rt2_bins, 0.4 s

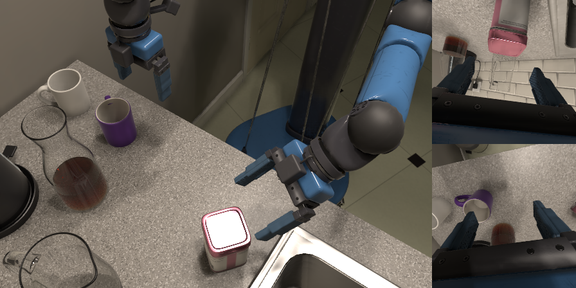R 621 -149 205, 0 0 -100, 0 100 0, 94. L 713 168 177, 59 -47 -66, 62 78 0, 94. Camera 977 279 745, -47 -34 -81, -57 82 -1

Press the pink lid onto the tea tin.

0 128 128 128 128 128 128 0 105 146 148 128 128 127 1
